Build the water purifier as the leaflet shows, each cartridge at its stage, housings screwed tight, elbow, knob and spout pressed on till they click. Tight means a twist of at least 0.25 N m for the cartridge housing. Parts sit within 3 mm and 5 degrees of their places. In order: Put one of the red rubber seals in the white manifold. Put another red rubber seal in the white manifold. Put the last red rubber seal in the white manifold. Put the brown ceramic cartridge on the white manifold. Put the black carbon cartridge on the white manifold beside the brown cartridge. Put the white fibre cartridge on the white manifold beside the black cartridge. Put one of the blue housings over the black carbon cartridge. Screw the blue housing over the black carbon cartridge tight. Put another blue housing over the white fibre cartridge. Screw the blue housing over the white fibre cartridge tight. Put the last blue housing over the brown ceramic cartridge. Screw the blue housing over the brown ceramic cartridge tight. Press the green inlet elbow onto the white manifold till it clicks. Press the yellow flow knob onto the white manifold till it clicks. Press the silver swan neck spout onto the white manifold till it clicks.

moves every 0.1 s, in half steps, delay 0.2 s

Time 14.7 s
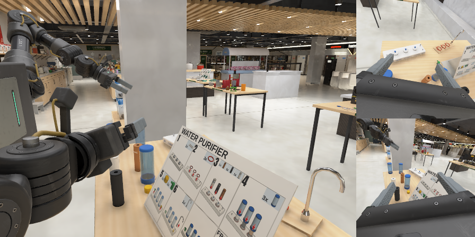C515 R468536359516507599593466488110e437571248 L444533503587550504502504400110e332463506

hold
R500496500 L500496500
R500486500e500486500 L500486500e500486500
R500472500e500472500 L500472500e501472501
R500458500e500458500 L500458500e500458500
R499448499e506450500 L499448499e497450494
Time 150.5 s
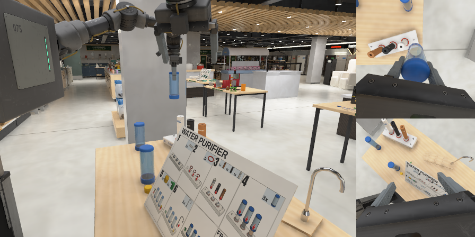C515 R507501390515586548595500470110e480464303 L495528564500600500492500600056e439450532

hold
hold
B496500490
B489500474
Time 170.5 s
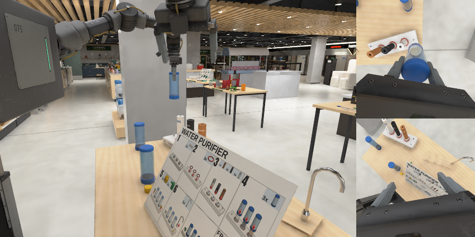C515 R507501390515586548595500470110e481463303 L494527564500600500491500600056e440451531

B489500472
L497496494 B483501457
R493496487 B481501454
B485501464
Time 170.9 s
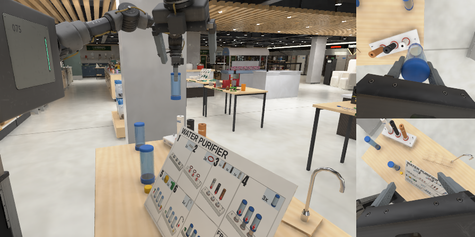C515 R505501386516587547594500467110e475463299 L499529561500600499495501600056e441451529

L498496499
R506502512 L504506511
L507512518
hold
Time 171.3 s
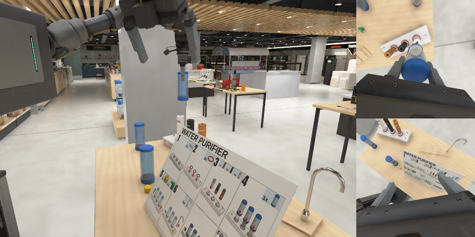C515 R495500369522586546590500457110e458463288 L507526543500600501505499600056e449451520

L497496498
hold
hold
R500500497
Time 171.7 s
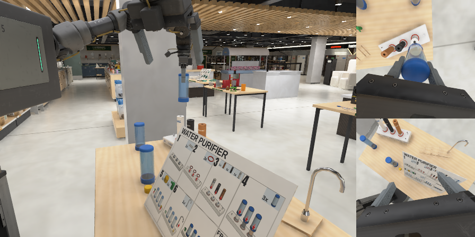C515 R497501373521587545591500458110e459463289 L507529547500600499504501600056e448451521

hold
hold
hold
B502500506
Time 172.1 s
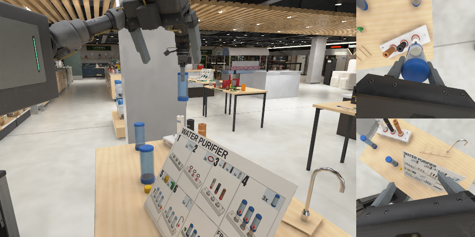C515 R496501371521586546591500458110e459463289 L507528546500600500504500600056e448451521

B509500520
B516500536
R506502508 L504506508 B519501545
R509504514 B517501540
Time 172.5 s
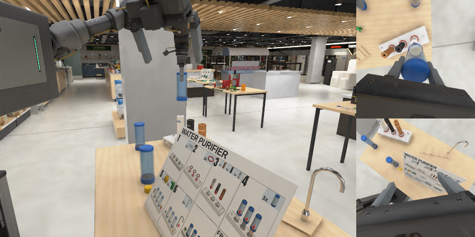C515 R498501374521586546592500460110e463463291 L504527548500600500502500600056e447451522

B510500523
R492496494 L494492494
R487494481 L492484483
hold
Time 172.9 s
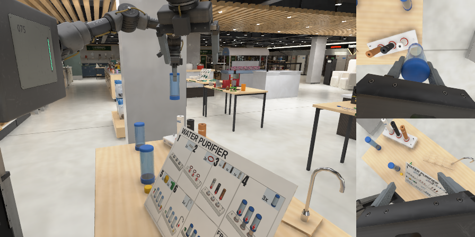C515 R509502393515587547595500470110e481463304 L495529566500600499491501600056e439451532

hold
hold
hold
R500500503
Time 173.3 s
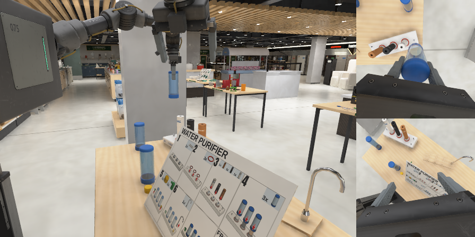C515 R506501388516586548595500470110e481463303 L494526563500600500491500600056e439450531

hold
hold
hold
B499500498
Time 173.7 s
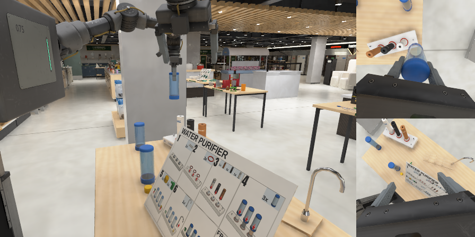C515 R507501391515586548595500470110e481463303 L494528565500600499491501600056e439451531

B495500487
B488500471
R496498493 L497494494 B482501457
R491496486 L495490487 B481501456
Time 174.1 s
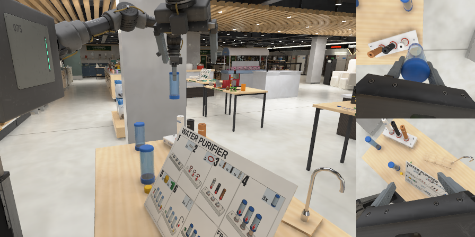C515 R507501389516586548595500469110e479463302 L496528563500600499492501600056e440451530

B486500468
L498498499 B494500487
R509504515 L504508514
R511504519 L506512518
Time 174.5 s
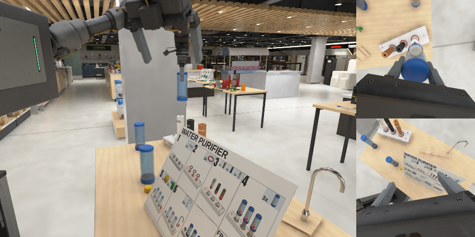C515 R496501370522586546591500458110e460463289 L506526545500600500504500600056e448451520

hold
hold
hold
hold
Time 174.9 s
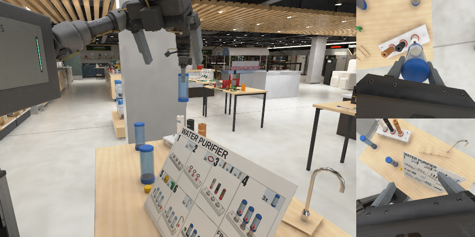C515 R497501373521587545591500458110e459464289 L507529547500600499504501600056e448451521

hold
hold
hold
hold
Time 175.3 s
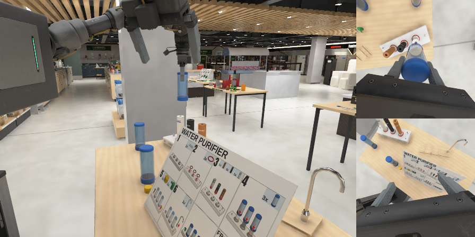C515 R496501371522586546591500458110e459463289 L506527545500600500504500600056e448451521

B503500507
B510500523
R502500501 L499500502 B516501539
B519501545
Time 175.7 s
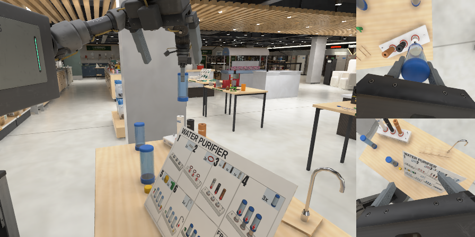C515 R497501372521586546591500458110e460464290 L506527547500600500504500600056e448451521

B516501538
B509500521
hold
L493484484
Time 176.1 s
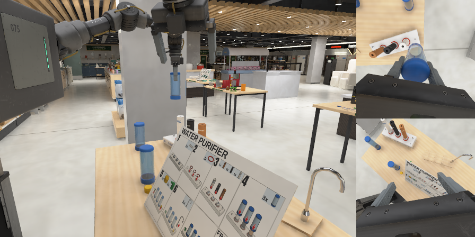C515 R507501390515587548595500469110e479464302 L496528564500600499492501600056e439451531

hold
hold
hold
hold
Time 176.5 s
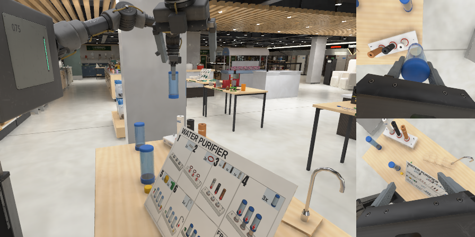C515 R506500389515586548595500470110e481463303 L494526563500600500491500600056e439451531

R499500501
hold
hold
hold
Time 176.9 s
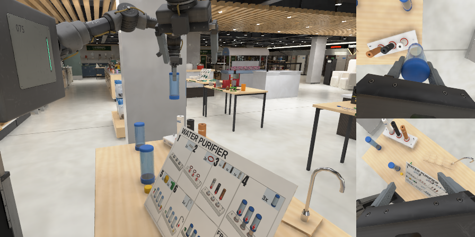C515 R507501391515587548595500470110e481464303 L495528565500600499491501600056e439451531

B499500497
B493500484
B486500467
L496492493 B482501456
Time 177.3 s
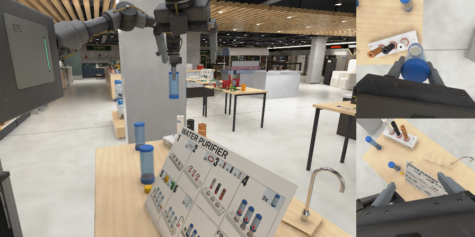C515 R507501389515586548595500470110e480464303 L495527564500600500491500600056e439451531

R491496486 L494488486 B482501457
L498492490 B487500470
hold
R509502515 L505510514
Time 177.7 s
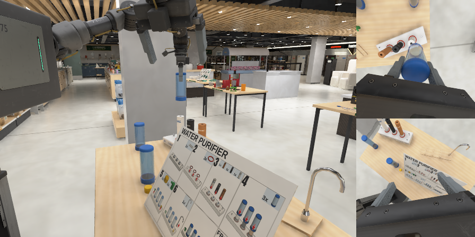C515 R498501374521586546591500459110e462464291 L505527548500600500503500600056e447451522

hold
R502500507
hold
L493488489
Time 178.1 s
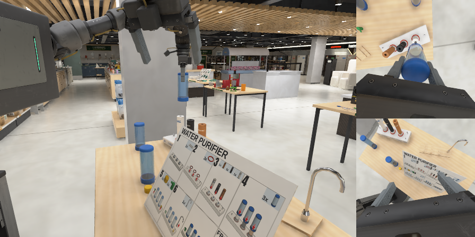C515 R497501372521586546591500458110e459464289 L507528546500600499504501600056e448451521

hold
hold
hold
hold
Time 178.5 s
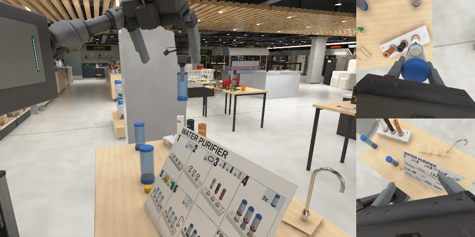C515 R496501371522586546591500458110e459463289 L506527545500600500504500600056e448451521

hold
B504500510
B511500526
R503500502 L500500503 B518501542
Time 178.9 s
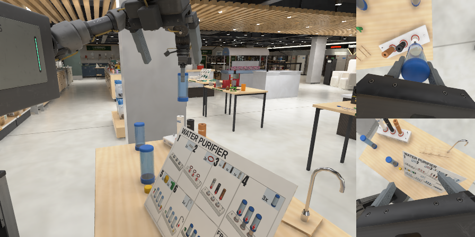C515 R497501372521586546591500458110e459464289 L507528547500600499504501600056e448451521

B519501545
L503508511 B515501536
B507500518
R489496489 L493490490
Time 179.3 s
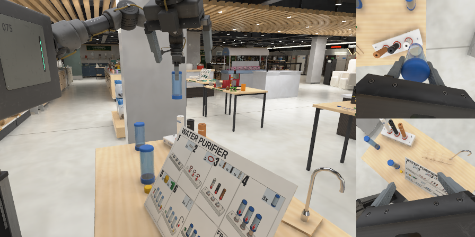C515 R505501385517586548594500467110e476463300 L497527560500600500494500600056e441450529

hold
hold
hold
hold
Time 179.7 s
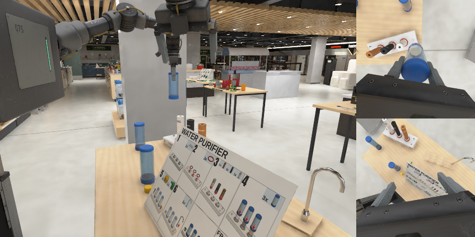C515 R506501390515586548595500470110e481463303 L493527564500600500491500600056e439451531

hold
hold
hold
hold
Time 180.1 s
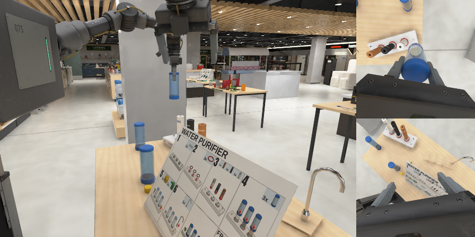C515 R507501391515587548595500470110e481464303 L495528565500600499491501600056e439451531

hold
B498500495
B492500481
B485500464
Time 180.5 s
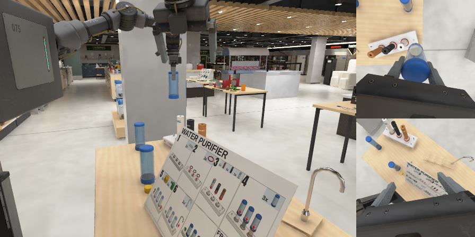C515 R506501389515586548595500470110e480464303 L494527564500600500491500600056e439451531

R493496490 L496492490 B481501454
B482501457
R495498490 B489500474
L502502504
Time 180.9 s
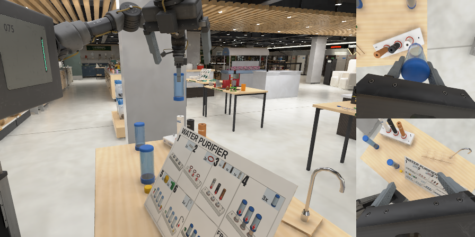C515 R500501379519587546593500462110e467464294 L503528553500600499500501600056e445451524

R509504517 L505510516
hold
L501502506
hold
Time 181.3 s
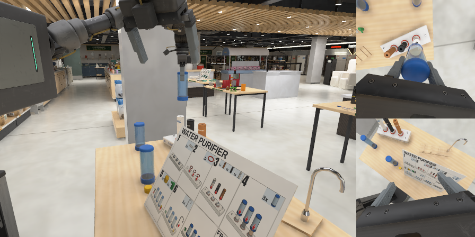C515 R496501370522586546591500457110e458464288 L507527545500600500505500600056e448450520

hold
hold
hold
hold
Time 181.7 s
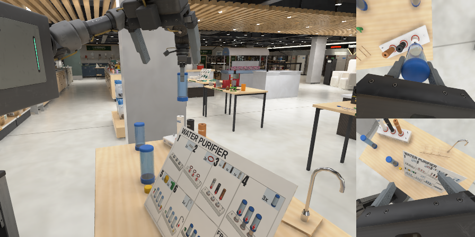C515 R496501371521586546591500458110e459464289 L506527546500600500504500600056e447451521

hold
B501500502
B505500513
B512500530
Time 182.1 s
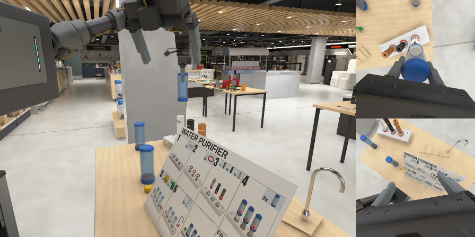C515 R496501372521586546591500458110e459464289 L507528547500600499504501600056e447451521

L502502504 B518501544
R508504512 L504508511 B519501545
B514500533
hold
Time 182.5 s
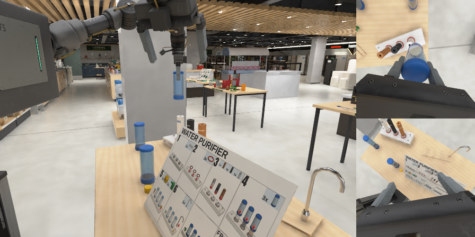C515 R501501380518586548593500464110e471464296 L499526555500600500497500600056e443451527

R490494487 L496488487
hold
hold
hold
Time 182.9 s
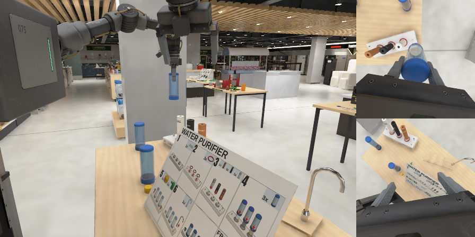C515 R507501392515587548596500470110e481464304 L494529566500600499491501600056e438451532

hold
hold
hold
hold
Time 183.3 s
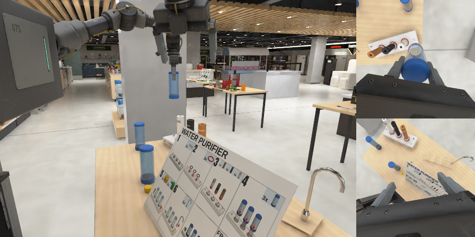C515 R507501390515586548595500470110e480464303 L495528564500600500491500600056e439451531

hold
hold
B497500493
B490500478
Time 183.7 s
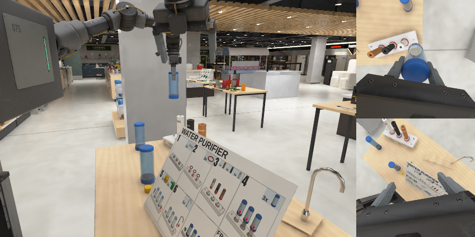C515 R506501389515586548595500470110e480463303 L494527564500600500491500600056e439451531

L499498499 B484501461
R491496489 B481501453
L497488486 B484501460
L498494493 B491500478
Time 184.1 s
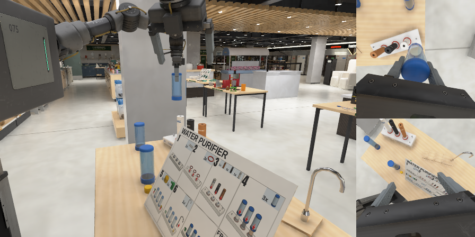C515 R503501384517587547594500465110e471464297 L500529558500600499497501600056e442451527

R505502507 L503504505
R509504517 L505512516
hold
hold
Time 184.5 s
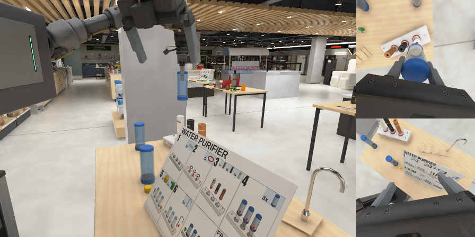C515 R495501369522586546590500457110e458464288 L506526544500600501505499600056e448451520

hold
hold
hold
hold
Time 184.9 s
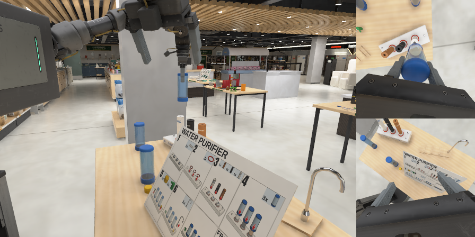C515 R496501372521586546591500458110e459464289 L506528547500600499504501600056e447451521

hold
hold
B501500503
B507500516
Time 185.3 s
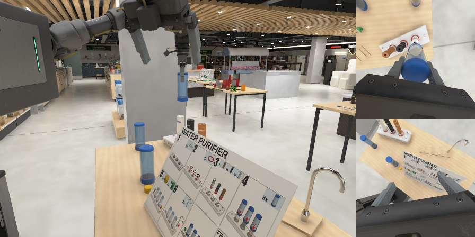C515 R496501372521586546591500458110e459464289 L506528546500600500504500600056e447451521

B514500533
R506502505 L503504505 B519501545
B518501544
L500504508 B512500531
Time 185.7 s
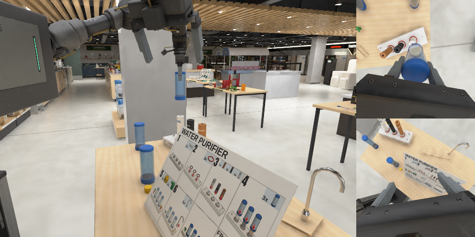C515 R499500376520586547592500462110e467464293 L502526551500600500500500600056e445451524

L496496499
R487494487
R488494481 L492484483
hold
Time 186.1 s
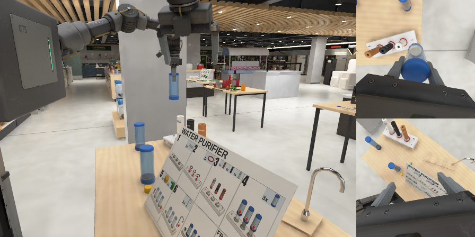C515 R508502393514587547596500471110e481464304 L494529567500600499490501600056e438451532

hold
hold
L501504507
hold
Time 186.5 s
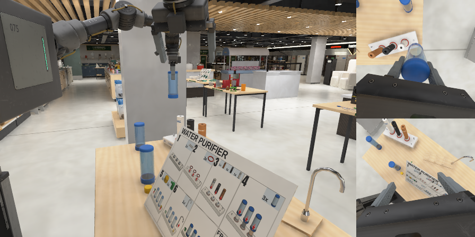C515 R506501389515586548595500470110e480464303 L493527563500600500491500600056e439450531

hold
hold
hold
B496500490
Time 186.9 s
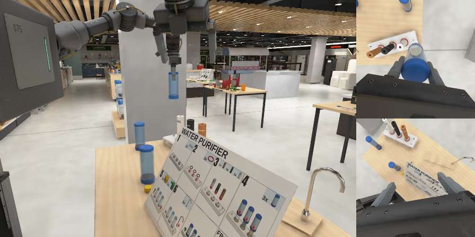C515 R506501390515586548595500470110e481464303 L494527564500600500491500600056e439451531

B489500474
L499496496 B483501458
R490496487 B482501453
B485501461
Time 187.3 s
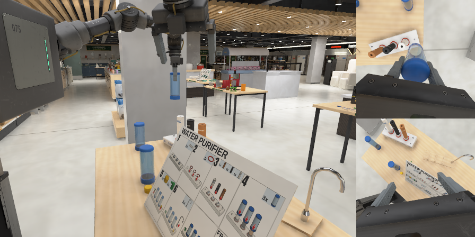C515 R505502387516587547595500467110e476464300 L497529561500600499494501600056e440451529

R500500494 B492500480
L504506508
R511502519 L505512516
hold
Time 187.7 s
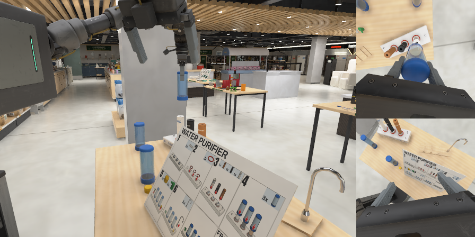C515 R494501368522586546590500457110e458464288 L506526543500600501505499600056e448451519

hold
R491498488
hold
hold
